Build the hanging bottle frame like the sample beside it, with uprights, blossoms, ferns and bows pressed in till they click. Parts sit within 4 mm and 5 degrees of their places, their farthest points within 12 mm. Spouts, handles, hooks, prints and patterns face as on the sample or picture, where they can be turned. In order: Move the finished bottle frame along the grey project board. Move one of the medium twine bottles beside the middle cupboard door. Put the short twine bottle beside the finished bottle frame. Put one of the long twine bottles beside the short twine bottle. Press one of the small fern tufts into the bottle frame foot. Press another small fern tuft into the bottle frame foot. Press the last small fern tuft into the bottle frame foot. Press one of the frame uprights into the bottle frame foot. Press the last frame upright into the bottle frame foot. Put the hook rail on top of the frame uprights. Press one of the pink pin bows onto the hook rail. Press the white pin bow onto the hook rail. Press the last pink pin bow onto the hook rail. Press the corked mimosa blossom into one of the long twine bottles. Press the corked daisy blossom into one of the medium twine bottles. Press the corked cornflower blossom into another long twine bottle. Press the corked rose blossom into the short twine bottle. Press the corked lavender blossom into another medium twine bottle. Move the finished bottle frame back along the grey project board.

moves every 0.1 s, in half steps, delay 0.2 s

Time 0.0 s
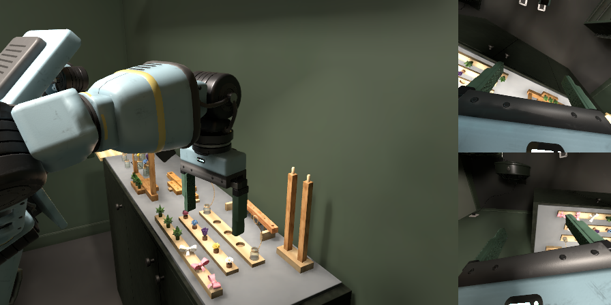C518 R496574384500600499427501569110e442528331 L392583498499600500428500569110e330541542

hold
R499492499e508510491 L499492499e510514507
R497474497501500499500e521518478 L497474497501500499500e523528511
R498456496503500497500e526512472 L499456499e529526508
R498448496e526498478 L499448499501500499500e527514498
R497450497e524488486 L499448499e521506489
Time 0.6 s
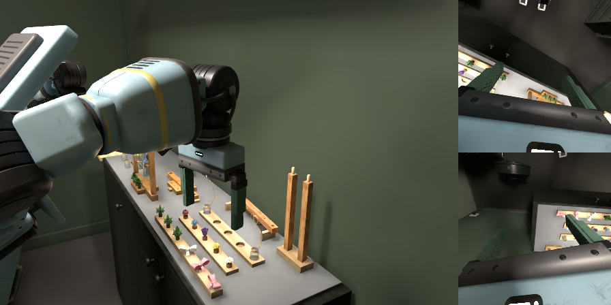C518 R495568383502600500427501568110e445530327 L391577497501600501428500569110e334545544

R500458500500502500500e521482492 L499458501e514502485
R503472503499502501500e517478497 L502474504e505504483
R504494504499500504500e517486502 L503496506497500503500e501510487
R504506504e513500504 L504508504e503512494
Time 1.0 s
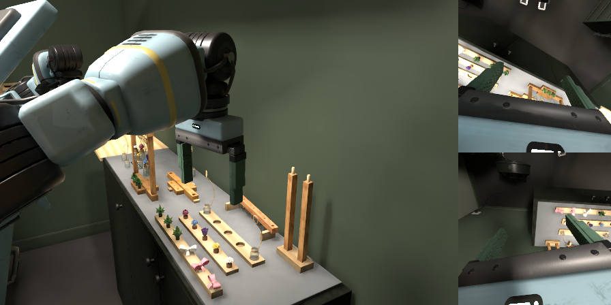C518 R495558383502600500427501569110e450526325 L391567497501600501428500569110e337546541

R503508503499500501500e507504504
Re501502501
hold
hold
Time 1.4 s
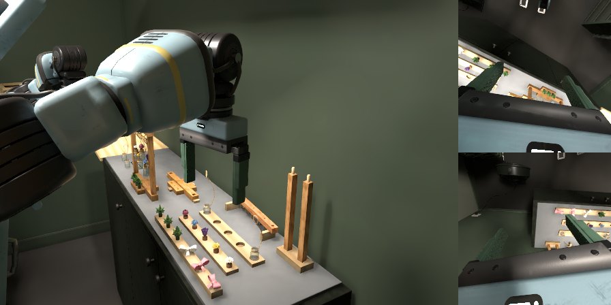C518 R496560384500600499427501569110e451526326 L392568498500600500428500569110e337548540

R500498500 B502502498
B508507493
L500500503 B517513485
B525519478
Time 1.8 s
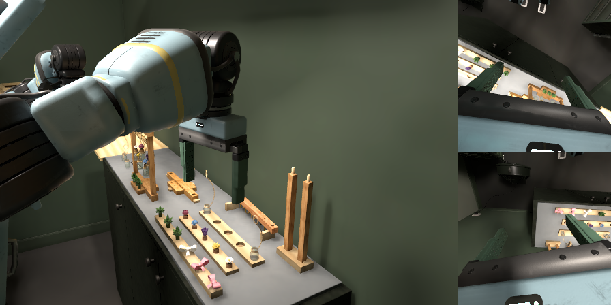C518 R496559383500600499428501569110e451526326 L393568498500600500429500570110e338547542

L502502510499500501500 B532524472
B537528467
B541531464
B543532462
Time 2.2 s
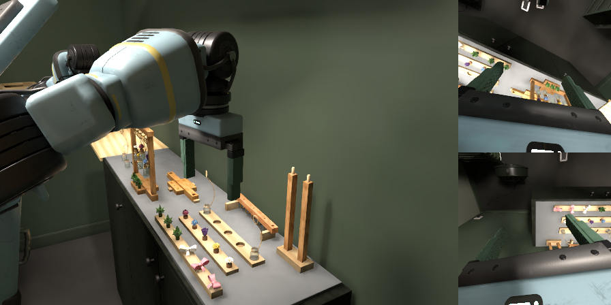C518 R495559389500600499434501575110e445526335 L401568511499600500435500576110e351548559

B544533462
B542532463
B539529465
B535525469
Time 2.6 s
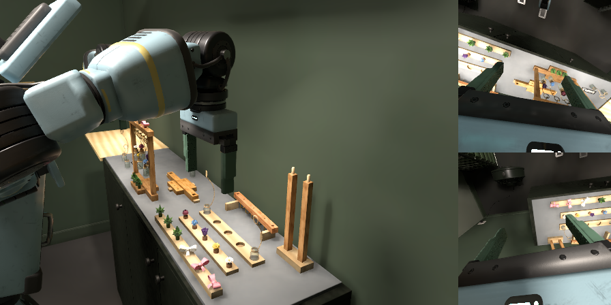C518 R494559396500600499443501582110e438526348 L415568529499600500444500583110e370547581

B528521475
B521516481
B513511488
hold
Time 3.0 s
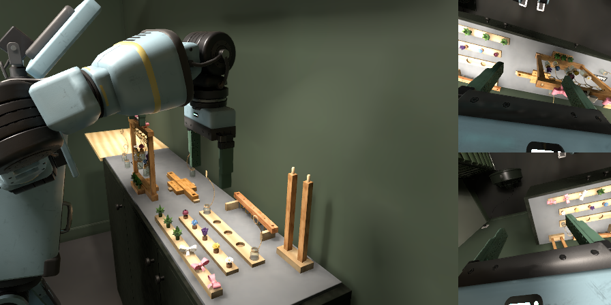C518 R494559401500600499450501586110e434526357 L426568539499600500451500587110e385547595

hold
hold
hold
hold
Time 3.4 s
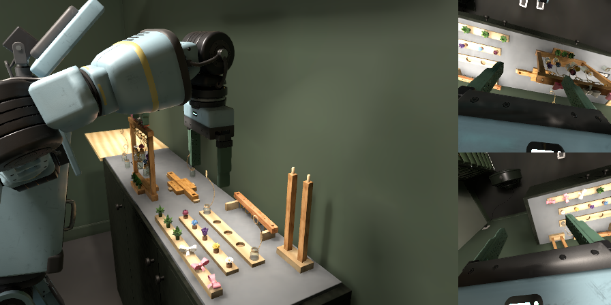C518 R493559400500600499450501587110e433526358 L426568539499600500451500587110e387547596

hold
hold
hold
L498500504500492500460
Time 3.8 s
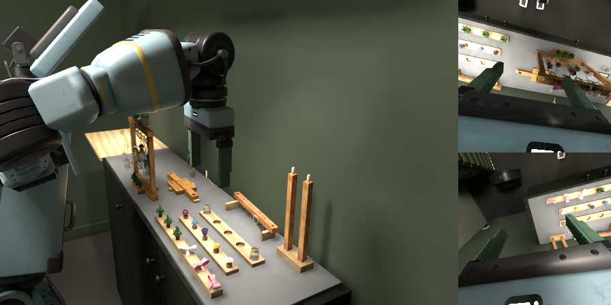C518 R493559401500600499450501587110e434526358 L427568540499600500451500587110e387547596

L498500513500484500460e481484511
L495500524500472500460e464466518
L491500531500460500460e451456523
L490500538500452500468e442452523
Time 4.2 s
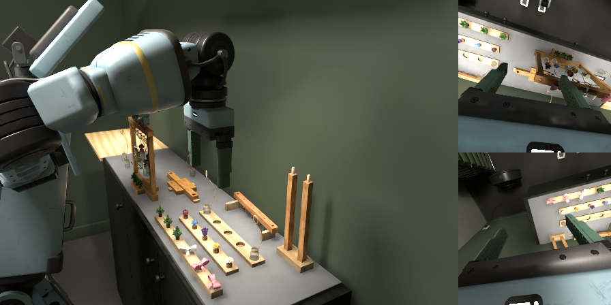C518 R493559401500600499450501587110e434526358 L426568543499600500441500581082e383544599

L490498542500446500500e435444519
L490498544501442498500e432446516
L489500546500442500500e444468515
L490500547500442500500e457488515
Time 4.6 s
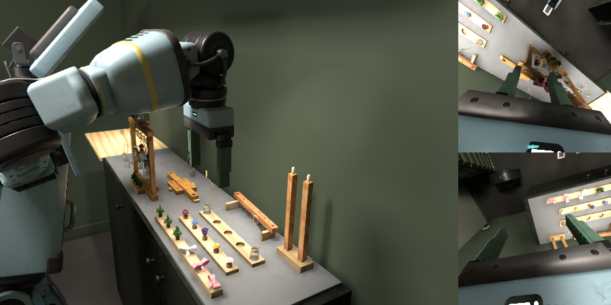C518 R493559400500600499450501587110e434526358 L424568552499600500414499551050e369533603

L490502547500442500500
L491500545500442500500
L490500544501442498500
L489502546500442500500
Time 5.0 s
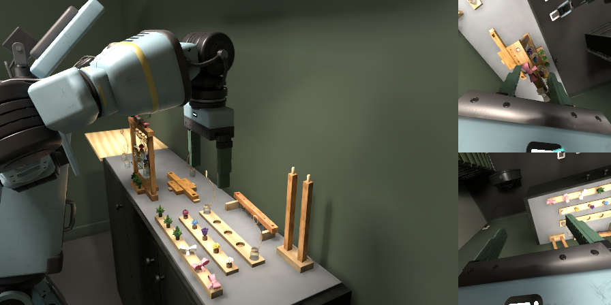C518 R493559401500600499450501587110e434527358 L422568562499600500400500509050e361532606

L489500546500444500500
L491500540500448500500e470498507
L492502534500456500500e472498506
L495500524500468500500e485500504
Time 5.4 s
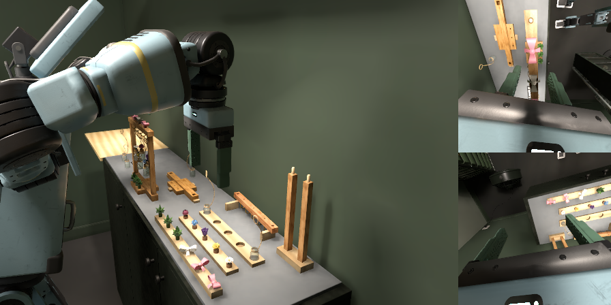C518 R493559401500600499450501587110e434526358 L420568571500600500406500467050e354532608

L497502516502478501500e490498502
L498498508e496498500
L499500502500498500500e496498500
hold
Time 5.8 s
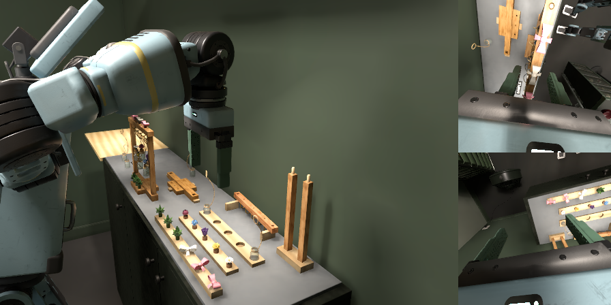C518 R493559401500600499450501587110e434526358 L419568575500600500413500450050e351532609

hold
L501514498
L500528496
L498538495500502500500
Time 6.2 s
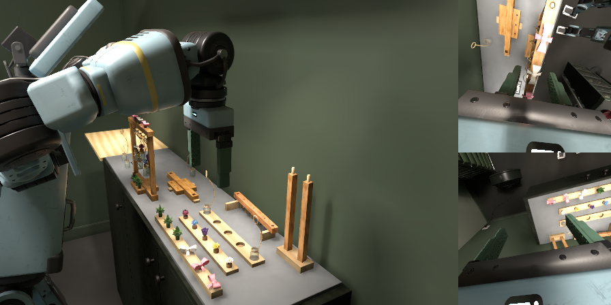C518 R493559400500600499450501587110e433526358 L419570575500600500413500450050e351532609

L497544496
L499542497
L500538500
L500532500
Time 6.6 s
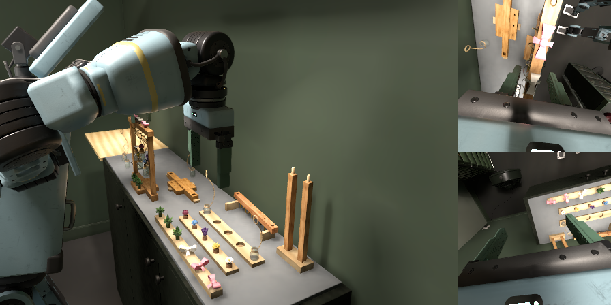C518 R493559401500600499450501587110e434526358 L418579574500600500413500451050e351536610

L500528500
L500516500
hold
hold
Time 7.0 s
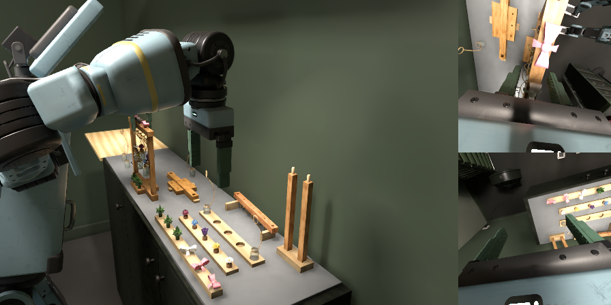C518 R493559401500600499450501587110e433526358 L418584574500600500413500451050e351539611

L500500500500502500460
L500500500500502500460
L500500500500500500460
L500500500500500500465
hold
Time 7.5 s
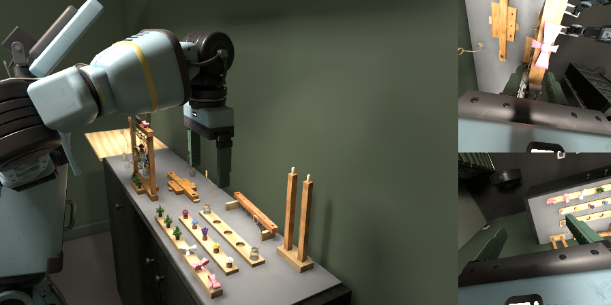C518 R493559401500600499450501587110e433526358 L418584574500600500412500452027e351539611

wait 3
L500496500
L500490500
L500482500
L500476500
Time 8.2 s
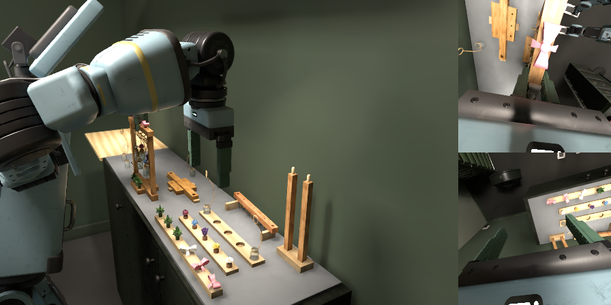C518 R493559401500600499450501587110e434526358 L418584574500600500412500452021e351539611

L500468509
L499466524
L497472552
L495478578500498500500
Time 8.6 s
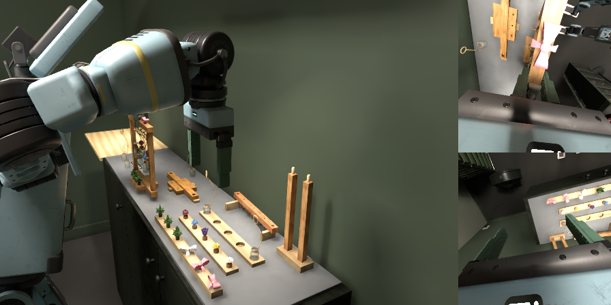C518 R493559400500600499450501587110e433526358 L418579576500600500412500452021e350537611

L494480593e472506506
L495482596e476502504
L495484596e480504504
L496486598e487504503
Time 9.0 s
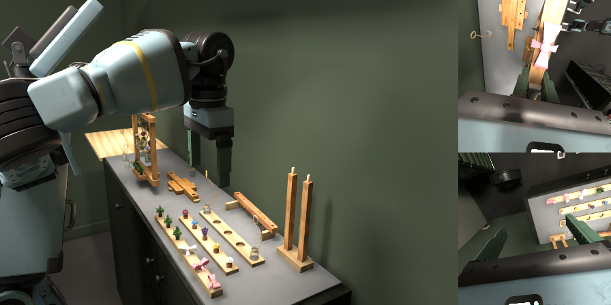C518 R493559401500600499450501587110e433526358 L418574593500600499413500451021e344539612

L496492598
L496496598
L494506598
L494512598502498501500
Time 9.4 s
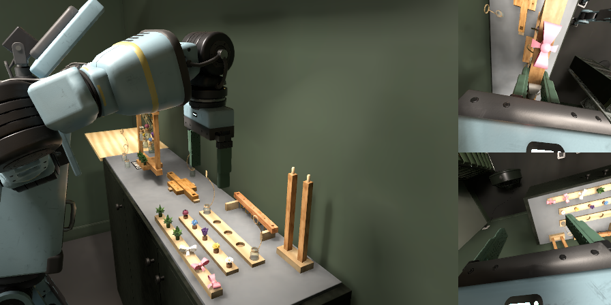C518 R493559401500600499450501587110e433526358 L417572615500600500413500451021e343540613

L495516596
L496516594
L498516586
L498516572500498500500
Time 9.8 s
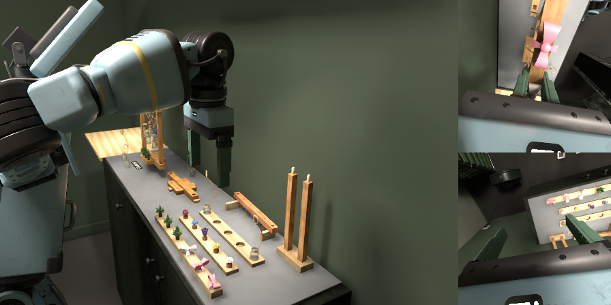C518 R493559401500600499450501587110e434526358 L416575636500600500413500451021e346542613

L500518549
L501522525
L502522510
L501520503
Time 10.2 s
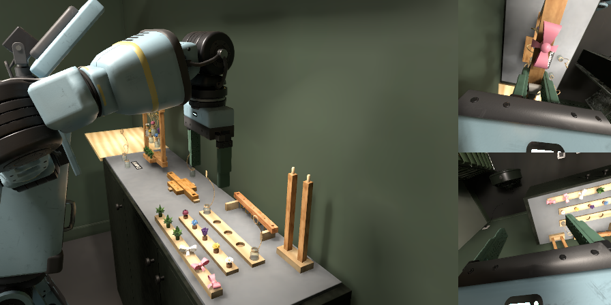C518 R493559401500600499450501587110e434526358 L415579650500600500413500450021e350544613

L500512500
hold
hold
L501496498
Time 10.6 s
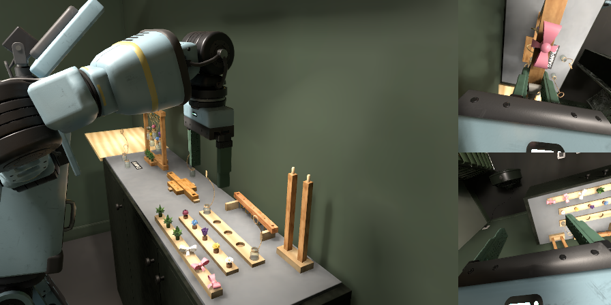C518 R493559401500600499450501587110e434526358 L415583651500600500413500450021e350545613

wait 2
L500500500
L500506500
L500510500
L500508500e496496498
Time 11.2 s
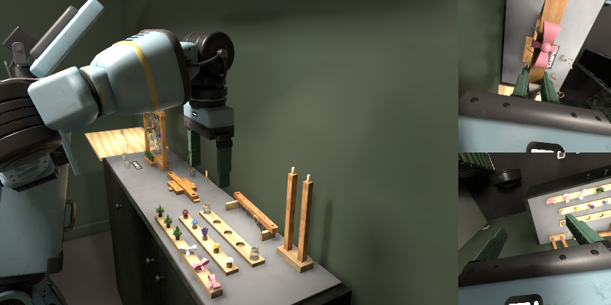C518 R493559401500600499450501587110e434526358 L415584651500600500413500450021e350545613

L500498500
Le500504500
hold
hold
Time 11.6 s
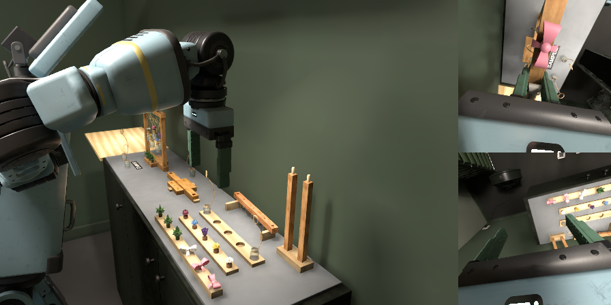C518 R493559401500600499450501587110e434526358 L415584651500600500413500450021e350545613

hold
hold
L498496499
L498500499500500500528
hold
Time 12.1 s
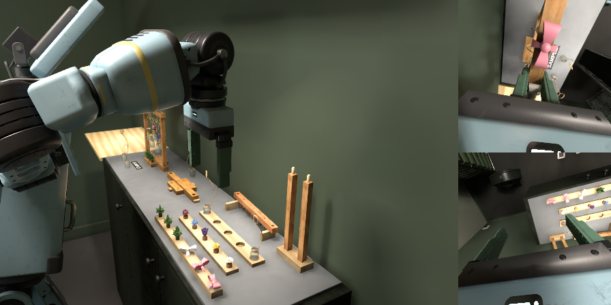C518 R493559401500600499450501587110e434526358 L415584651500600500413500450021e350546613

L500500500
hold
L500498500
L500482500
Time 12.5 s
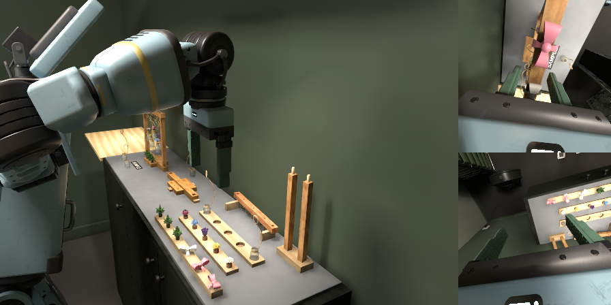C518 R493559400500600499450501587110e434526358 L415584651500600500413500450049e349546613

L501462498500500500478
L504440496502502501500
L513428487504502502500
L540440460509506504500
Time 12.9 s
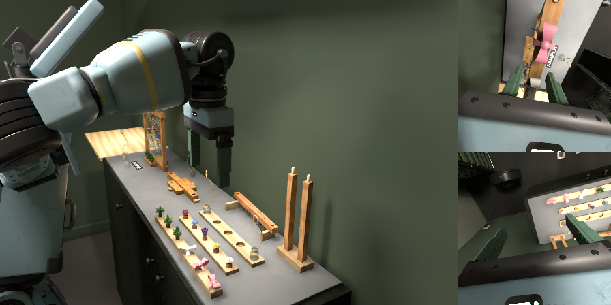C518 R493559401500600499450501587110e434526358 L416576651500600501413500451028e352542612

L568462435516510508500
L584480421522512511500
L588496416525512512500
L585524419525512512500
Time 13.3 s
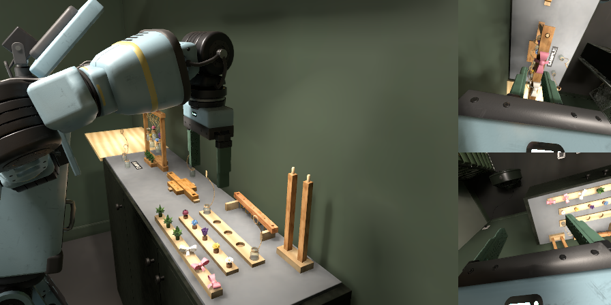C518 R493559401500600499450501587110e434526358 L428567638495599512410501456027e361536607

L579552425526514511500
L571576437527514509500
L562592446525512508500e552522476
L558598450523512507500
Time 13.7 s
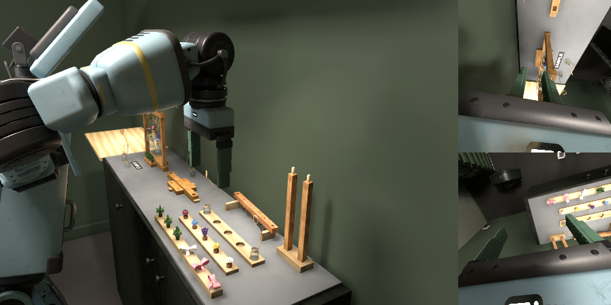C518 R493559400500600499450501587110e434526358 L446577622489594532406501466027e375538602

L555598451523512507500
L552594454522512506500
L546580460520512505500
L533558469513508504500
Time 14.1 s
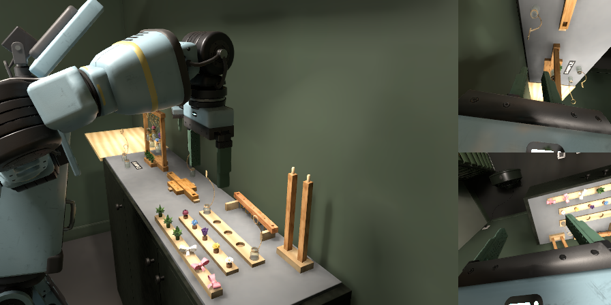C518 R493559401500600499450501587110e434526358 L458598611488586549403501475027e388545595

L520538481508504502500
L509516491504502500500
hold
L500500500
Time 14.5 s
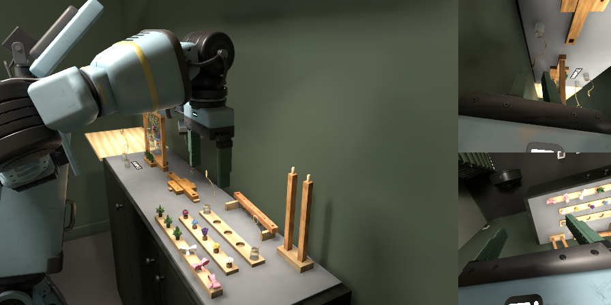C518 R493559400500600499450501587110e433526358 L463607606488582556402500479027e394550590

hold
L499502502
L499510506499500502500
L499520515
L497528519
